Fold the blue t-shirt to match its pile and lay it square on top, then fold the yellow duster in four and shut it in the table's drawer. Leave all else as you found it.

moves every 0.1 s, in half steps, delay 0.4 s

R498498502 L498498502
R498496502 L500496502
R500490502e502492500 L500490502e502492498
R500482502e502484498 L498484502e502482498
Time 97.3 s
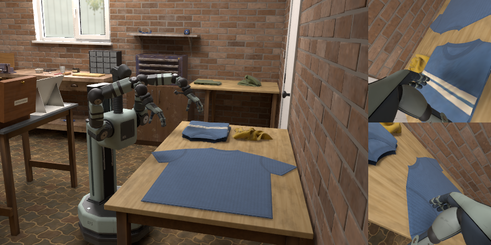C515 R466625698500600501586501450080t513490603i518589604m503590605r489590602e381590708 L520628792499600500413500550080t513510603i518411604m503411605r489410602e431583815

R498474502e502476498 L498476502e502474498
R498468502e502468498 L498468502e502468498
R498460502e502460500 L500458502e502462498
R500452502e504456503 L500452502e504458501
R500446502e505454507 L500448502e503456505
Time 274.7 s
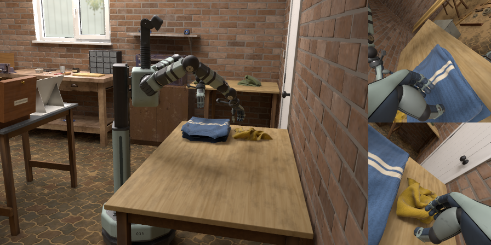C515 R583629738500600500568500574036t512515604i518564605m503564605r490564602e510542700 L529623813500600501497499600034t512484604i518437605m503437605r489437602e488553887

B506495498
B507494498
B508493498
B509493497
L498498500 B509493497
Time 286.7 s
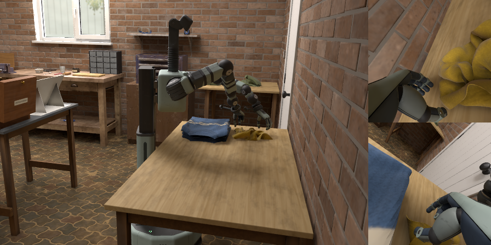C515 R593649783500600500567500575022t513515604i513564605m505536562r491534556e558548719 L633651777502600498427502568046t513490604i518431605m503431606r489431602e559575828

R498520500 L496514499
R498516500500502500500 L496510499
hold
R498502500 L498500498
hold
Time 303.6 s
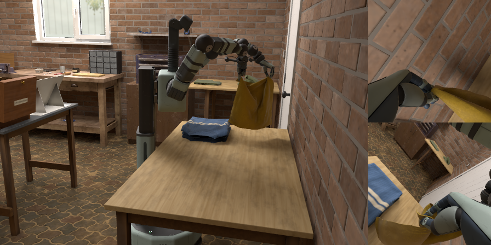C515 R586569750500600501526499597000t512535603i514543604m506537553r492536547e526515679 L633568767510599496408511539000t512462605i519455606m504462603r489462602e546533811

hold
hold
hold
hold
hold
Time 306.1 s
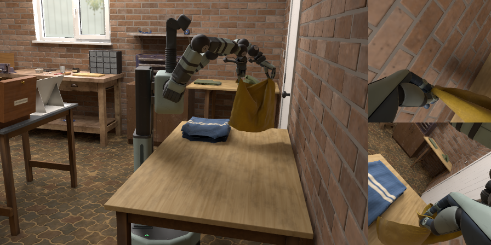C515 R583569734500600501530499596000t512535603i514543604m506537553r492536547e520515666 L631568750510599496410511542000t512462605i519455606m504462603r489462602e545533798

B496486494
B496486494
B496486494
B495485493
B495485493
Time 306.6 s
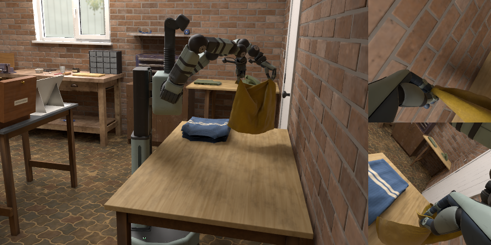C515 R581569725500600501532499595000t512535603i514543604m506537553r492536547e517515658 L629568740510599496411511544000t512462605i519455606m504462603r489462602e545533789

B495484493
B496484493
B495484493
B495484493
B495484492
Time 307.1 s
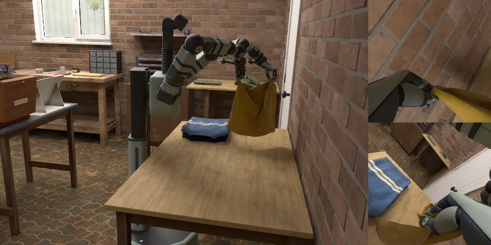C515 R578569714500600501534499594000t512535603i514543604m506537553r492536547e512515649 L626568728510599495412511546000t512462605i519455606m504462603r489462602e544533779

B495484492
B495483492
B495483493
B495483493
B495484493
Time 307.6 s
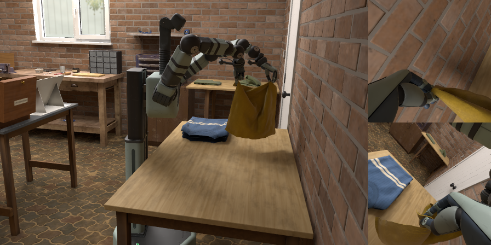C515 R575569702500600501537499593000t512535603i514543604m506537553r492536547e507515639 L623568714509599495413511549000t512462605i519455606m504462603r489462602e542533768

B495483492
B495483492
B495483493
B496484493
B496484492
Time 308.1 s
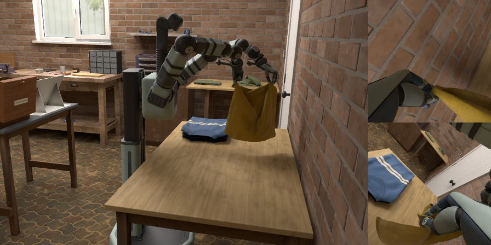C515 R571569690500600501539499592000t512535603i514543604m506537553r492536547e502515629 L620568701509599495415511551000t512462605i519455606m504462603r489462602e540533757

B495484492
B495484493
B495484493
B495484493
B495485493
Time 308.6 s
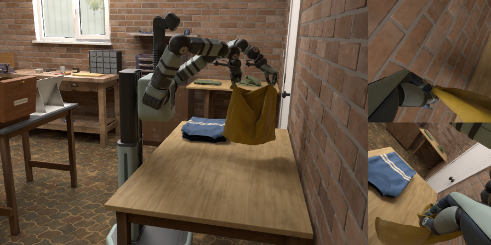C515 R567569678500600501542499591000t512535603i514543604m506537553r492536547e496515619 L616568687509599495416511554000t512462605i519455606m504462603r489462602e538533746

B496485493
B496485494
B496486494
B496487494
B496487494
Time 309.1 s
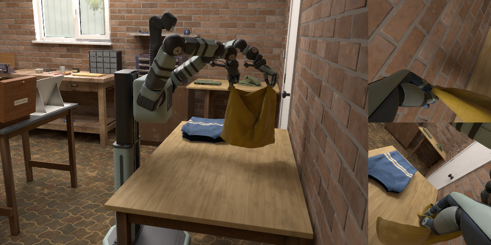C515 R562569667500600501544499590000t512535603i514543604m506537553r492536547e490515609 L612568675509599494418511556000t512462605i519455606m504462603r489462602e535533735

B496487494
B496487494
B497488495
B497488495
B497489495
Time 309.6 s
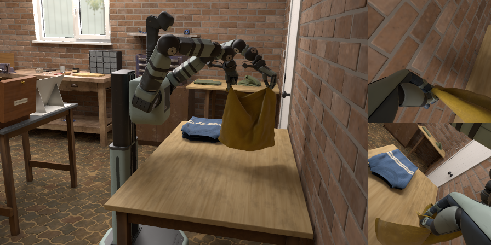C515 R558569657500600501546499589000t512535603i514543604m506537553r492536547e485515601 L608568664509599494419511558000t512462605i519455606m504462603r489462602e533533726

B497490495
B497491496
B497491496
B497491496
B498492496
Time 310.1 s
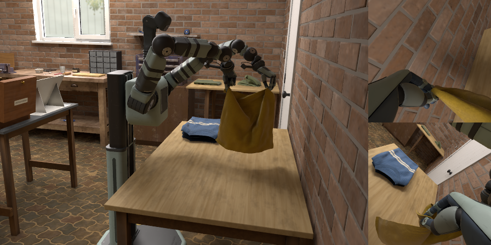C515 R555569649500600501548499588000t512535603i514543604m506537553r492536547e480515594 L605568655509599494420511559000t512462605i519455606m504462603r489462602e531533718

B498493497
B498493497
B498494497
B499495498
B499496498
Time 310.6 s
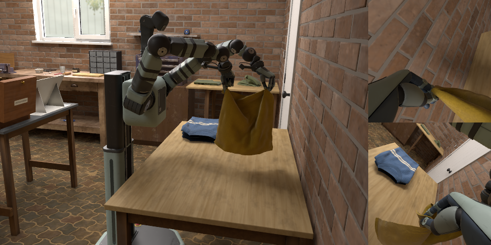C515 R552569643500600501550499587000t512535603i514543604m506537553r492536547e476515589 L602568648509599494421511560000t512462605i519455606m504462603r489462602e529533712

B499496498
B499497498
B499497499
hold
hold
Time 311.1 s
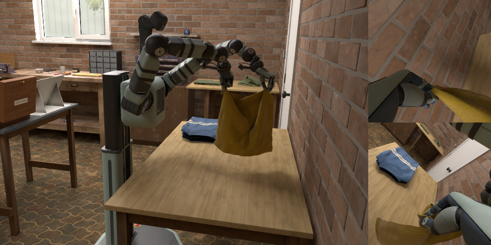C515 R550569639500600501550499586000t512535603i514543604m506537553r492536547e474515586 L601568644509599494422511561000t512462605i519455606m504462603r489462602e528533709

hold
hold
hold
hold
hold
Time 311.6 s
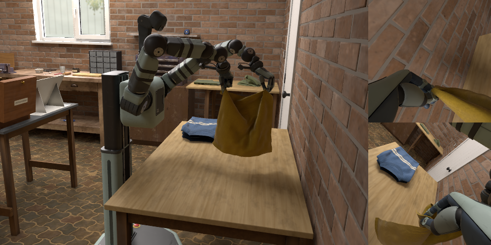C515 R550569638500600501551499586000t512535603i514543604m506537553r492536547e473515585 L600568642509599494422511561000t512462605i519455606m504462603r489462602e528533707

hold
hold
hold
hold
hold
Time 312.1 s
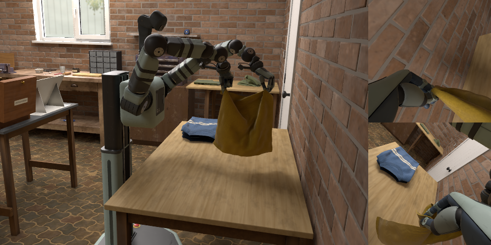C515 R550569638500600501551499586000t512535603i514543604m506537553r492536547e473515585 L600568643509599494422511561000t512462605i519455606m504462603r489462602e528533707

hold
hold
hold
hold
hold
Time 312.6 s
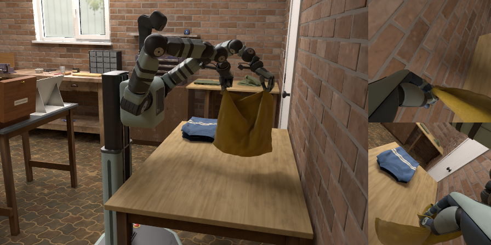C515 R550569638500600501551499586000t512535603i514543604m506537553r492536547e473515585 L600568643509599494422511561000t512462605i519455606m504462603r489462602e528533707

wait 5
R488500508 L491500506
R481500515 L483500513500502500500
R473498521 L480498519500504500500
R471498525 L478498518500506500500
R470500527500498500500 L476500520500506500500
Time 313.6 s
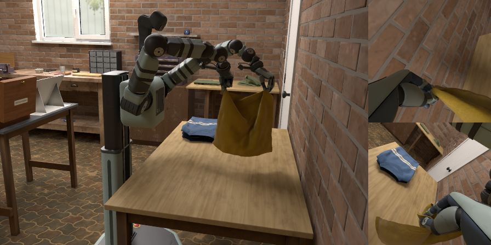C515 R550569638500600501551499586000t512535603i514543604m506537553r492536547e473515585 L600568643509599494422511561000t512462605i519455606m504462603r489462602e528533707

R468502528 L475502522500506500500
R468502530500498500500 L475502524500506502500
R467502532500498500500 L475502526500506502500
R467502536498496500500 L477504526500508502500
R466504538498496500500 L476504528500510500500
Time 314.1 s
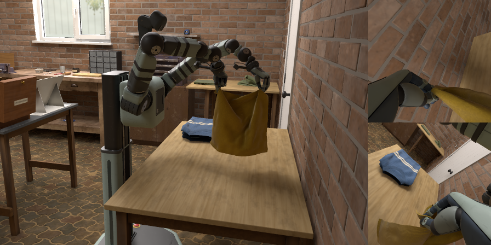C515 R543569644500600501550499587000t512535603i514543604m506537553r492536547e470513585 L595569647508599494424511565000t512462605i519455606m504462603r489462602e528531716

R470506541500496500500e507502503 L478504528502510500500
R472508539500494500500e516506499 L480506529502508502500
R474508538500494500500e517502505 L485508528502508502500
R478506541500494500500e513498515 L487508526502510502500
R482506541500494500500 L489508526502512502500
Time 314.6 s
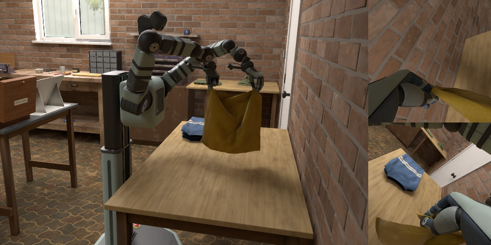C515 R535570654500600500547500588000t512535603i514543604m506537553r492536547e467511588 L589570654507599493429510570000t512461605i519455606m504462603r489462602e527531727

R486508540500494500500 L492508529502512500500
R490510539500494500500 L497508528502510500500
R495510538502494500500 L499510524502510502500
R499510536502492500500 L502512523502510502500
R501512535500492500500 L504512521502512500500
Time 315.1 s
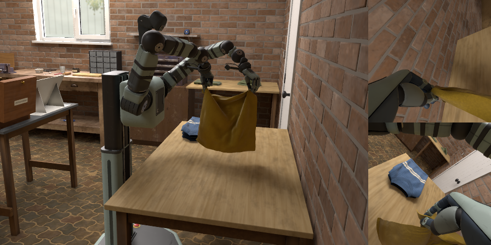C515 R529572665500600500542500591000t512535603i514543604m506537553r492536547e470512590 L586572662505600494436508577000t512461604i519455606m504462603r489462602e526532736

R499516535500492500500 L504514521502512500500
R499516536500492500500 L504516521504510503500
R502518533500492500500 L504516519504510503500
R503518529500492500500 L505516517504510503500
R503516527500492500500 L505516515504508501500
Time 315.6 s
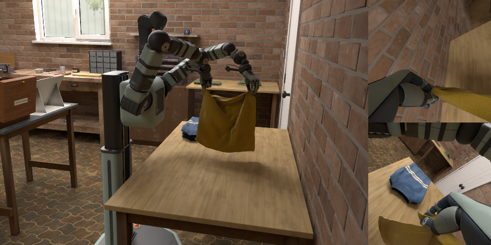C515 R529575675500600500536500593000t512535603i514543604m506537553r492536547e476511597 L587575668503600495444506583000t512461604i519455606m504462603r489462602e526534741

R501514525500494498500 L506516513504508501500
R500512520502494498500 L504512511504508501500
R501510516 L502508509
R498506508500498500500 L501504504502502500500
hold
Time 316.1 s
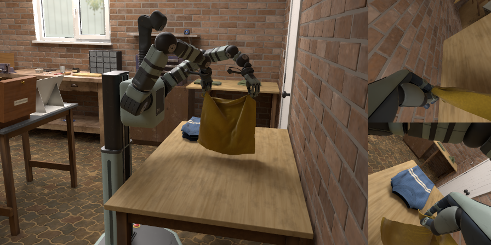C515 R530580684500600499529501596000t512535603i514543604m506537553r492536547e482513604 L589580674501600498452502588000t512461604i519455606m504462603r489462602e527536742

hold
hold
hold
hold
R499498496 L497498495
